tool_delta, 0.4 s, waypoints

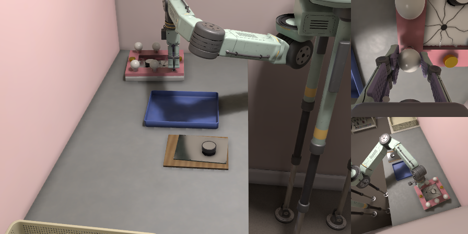R -19 778 1524, 0 100 0, 1 0 100, 35. Base. Camera 860, -1 57 82, 100 2 0

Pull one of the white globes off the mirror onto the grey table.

R481499490500500500491 B500500500
